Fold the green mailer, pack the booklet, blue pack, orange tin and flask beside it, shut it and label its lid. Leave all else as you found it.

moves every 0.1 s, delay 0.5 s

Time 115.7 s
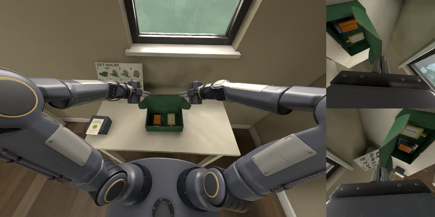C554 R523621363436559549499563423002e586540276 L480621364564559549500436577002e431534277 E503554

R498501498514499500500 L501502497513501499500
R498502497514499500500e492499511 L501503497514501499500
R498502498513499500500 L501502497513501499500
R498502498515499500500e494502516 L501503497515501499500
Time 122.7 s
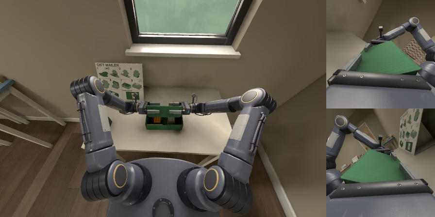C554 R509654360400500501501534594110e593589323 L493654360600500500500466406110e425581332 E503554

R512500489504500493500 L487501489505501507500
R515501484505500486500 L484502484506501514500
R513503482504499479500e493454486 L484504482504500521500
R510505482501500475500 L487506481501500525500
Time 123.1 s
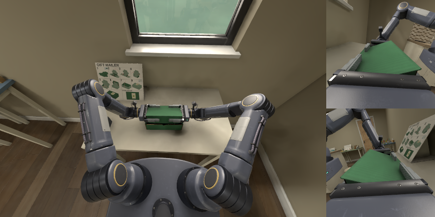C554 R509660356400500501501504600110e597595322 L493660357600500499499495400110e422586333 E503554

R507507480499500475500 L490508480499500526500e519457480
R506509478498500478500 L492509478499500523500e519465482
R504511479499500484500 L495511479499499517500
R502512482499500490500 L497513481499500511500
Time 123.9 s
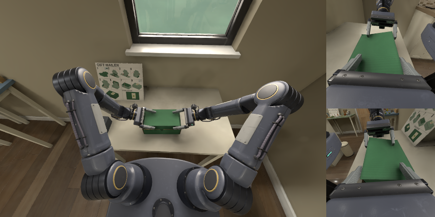C554 R516664344411546501501499600110e592569313 L486664344589545500499501400110e428563322 E503554

R508485500498501499500 L492487499
R517472501496505497460 L481473498497499500460
R522467505491516491460 L462467493490495495460
R523474508484527485460 L445472487483490490460e476495484
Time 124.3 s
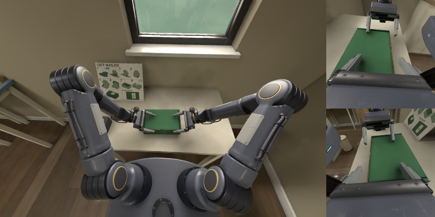C554 R516666341413550501501499600110e592568312 L485666341587549500499501400110e429561321 E503554

R522481512480534481500 L432480484477486486460e470507492
R519488512479535480500 L431485483475484484460e468515497
R518492512480534480500 L433490483475484484460e467521499
R517492512481532481460 L436492482475485485471e468523500
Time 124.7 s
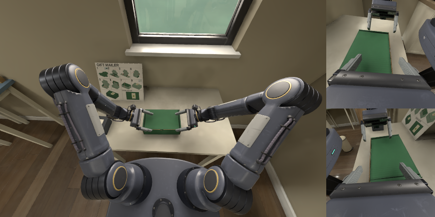C554 R522658342417555506510505599110e590558304 L478658340588548500502496400100e426556314 E503554

R516493511482531483460 L439494483476486485500e469525500
R516493511482531483460 L439496483477486485500e465527495
R516494511481531482500 L438499483477486485500e457527483
R518492512480534480500 L433500482475485485500e449528469
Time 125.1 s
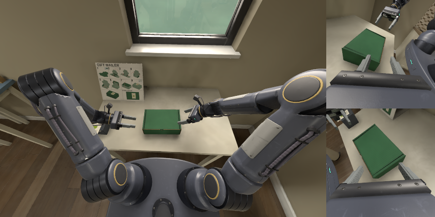C554 R531652347443579521558521578090e576542290 L450651333595530507518461410043e413560311 E503554

R516492510482532481500 L431502481474484484500e450528461
R514493508485527484500 L429503480473483484500e453529454
R510496505489518490500 L430503481473483484500e459528451
R506499502495509495500 L431503481473483484500e464527444
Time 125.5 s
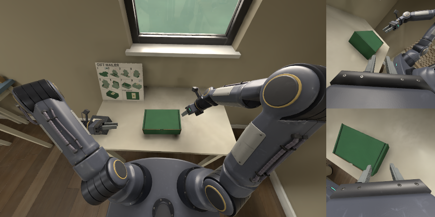C554 R537649352473595517590518540039e556537287 L425649326597513519523430432028e399570308 E503554

L438512486476485485500e469533444
R501500498500500500500 L449530494479487487500e473546451
L466541504485490491500e479552465
L487541510e488544480
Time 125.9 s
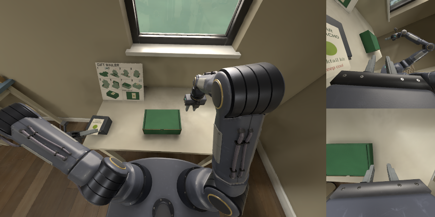C554 R543646356499600501600501502036e536541293 L397651319592502538516406468028e381581290 E503554

L500530510
L504515506
L502504502
hold
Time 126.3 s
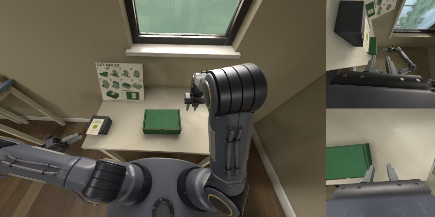C554 R544646356501600500600499500036e535542294 L375661316584500554500400498028e370598271 E503554

hold
hold
hold
R502500499 L502499499
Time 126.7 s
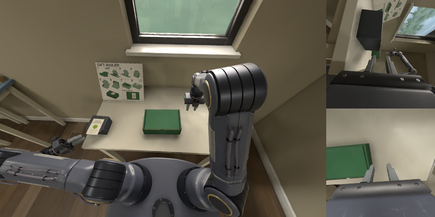C554 R544647356500600500600500500036e535542294 L375669318583500555500400500028e368606269 E503554

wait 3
L513498507
L524498514
L529498516500500500500
L524499511
L514500506
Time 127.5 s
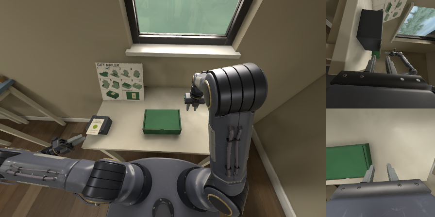C554 R544647356500600500600500500036e535542294 L375669318583500555500400500028e368606269 E503554

hold
L501499499
L501499498500500500472
hold
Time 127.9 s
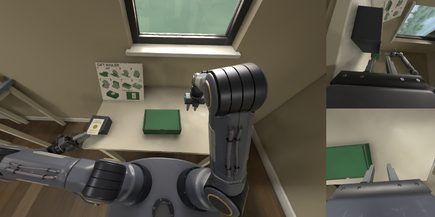C554 R544647356500600500600500500036e535542294 L384669324583500555500400500028e369601272 E503554

L501499499
hold
hold
hold
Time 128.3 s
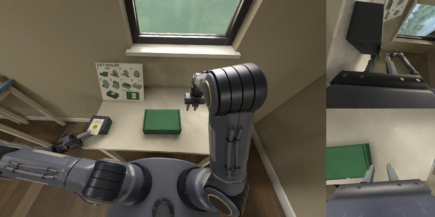C554 R544647356500600500600500500036e535542294 L386669325583500555500400500028e370601272 E503554

hold
hold
L501483497
L503466495
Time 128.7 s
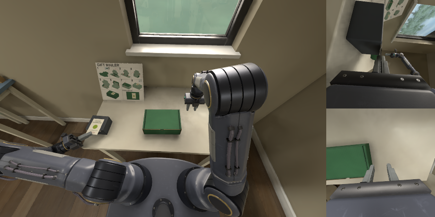C554 R544647356500600500600500500036e535542294 L386669325583500555500400500000e370601272 E503554

L518457495
L537461500499499500500
L553472506498499500500
L562483509498499500500
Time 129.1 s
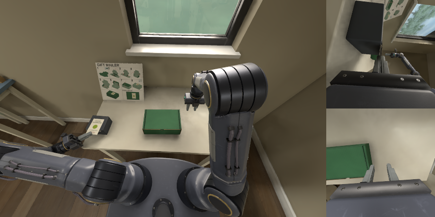C554 R544647356501600500600499500036e535542293 L386667325583500555500400500000e370599272 E503554

L567490510498499500500
L567492509498499500500
L567493509497499501500
L567495509497499501500
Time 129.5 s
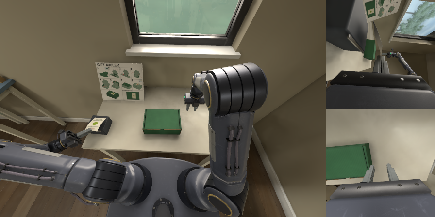C554 R544647356500600500600500500036e535542294 L398653325583501556500400502000e375581271 E503554

L569496509496499500500
L568498509496499500500
L566500509496499501500
L566501509495498501500
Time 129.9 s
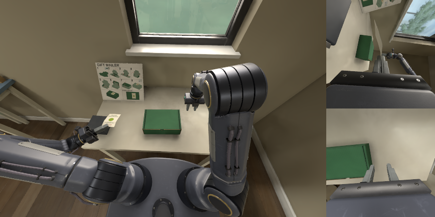C554 R544647356501600500600499500036e535542294 L425649330582503558500400505000e380572273 E503554

L566503509495498500500
L566505509494499500500
L566506509494499500500
R498500500 L567506508493499501500
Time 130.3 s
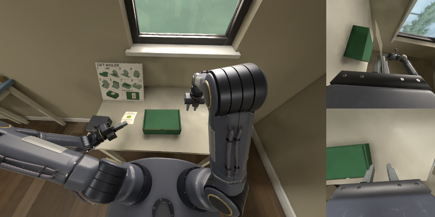C554 R544647356501600500600499500036e534542293 L453648334581506559500401510000e381573280 E503554

R484503503 L564508507493499501500
R466507506e478510505 L554511505493499501500
R448511509e468515507 L535517502493499501500
R438514511e463519509 L518522498492499500500
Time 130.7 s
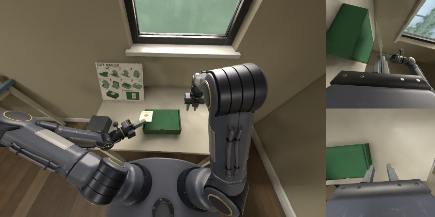C554 R544647356501600500600499500036e534542293 L479650338580510560499402518000e381585295 E503554

R436520509e464522510 L505523497492499500500
R439527505e465525510 L502522496493500500500
R452529502e471524509 L501514497495500500500
R467526501e479520508
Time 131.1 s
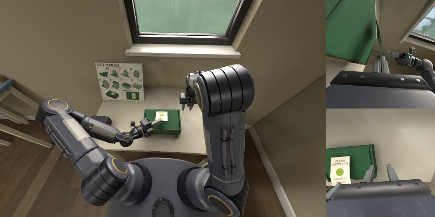C554 R531649359500600500600500500036e526545295 L500654340579517559500404528000e393597317 E503554

R483523500e488515508
R493521499e494512508
R500513499e498507506
Re500502503 L501500499
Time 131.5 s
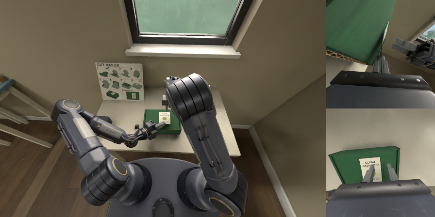C554 R505661361501600500600499500036e512554298 L502663339579523557499407538000e395604320 E503554

hold
hold
R502502499 L501497499500500501517
L501495499
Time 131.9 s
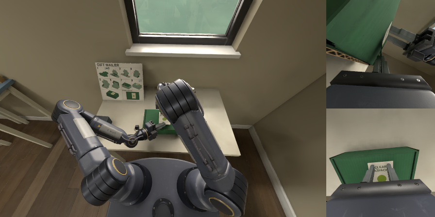C554 R502667361501600500600499500036e509559301 L502663339579523557499407538000e395603320 E503554

L500495499
L500496499
L501497499
L500498498
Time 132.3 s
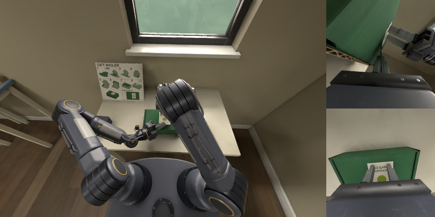C554 R502667362500600500600500500036e509559301 L502663339579523557500407538000e395603321 E503554

L492499493
L483499488
L476497487
L471494491500500499540e473486465
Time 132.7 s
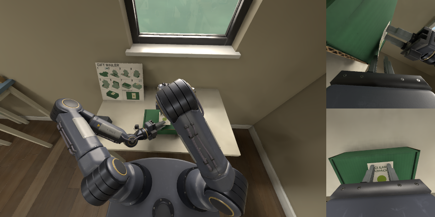C554 R502668362500600500600500500036e509559301 L502662340578524557500407538017e395601321 E503554

R501497497 L461489498501500499540e469472451
R501493493 L450484504501500500540e474457439
R501494484 L444481506500500501540
R502499477 L444481506500500500540
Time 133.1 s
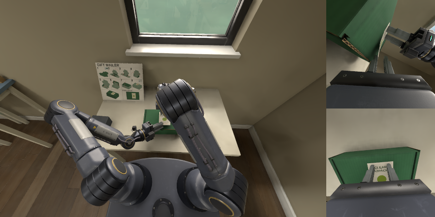C554 R502667362500600500600500500036e509559301 L496661336578523557500407538017e390599315 E503554

R502504482 L445481506500500500540
R501507493 L447481506500500500540
R501506499 L454483505500501500540
L466487503500501499540
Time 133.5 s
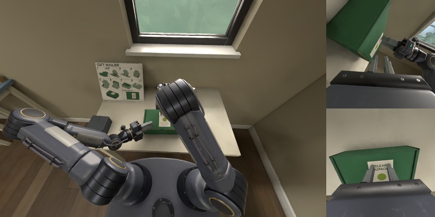C554 R502666359500600500600500500036e509557299 L476655336578523558500407537030e381583291 E503554

R501497497 L482493502500500499540
R501493493 L494498501500500500537
R500494485 L501499499500500500500
R500499478
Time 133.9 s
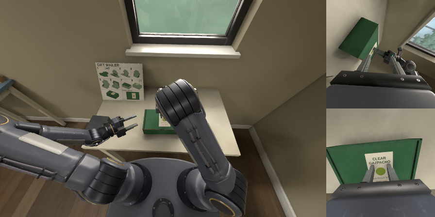C554 R502668355500600500600500500035e509556297 L454648339578524558501407537058e386564278 E503554

R501505482
R501507493
R501506499
R501501499
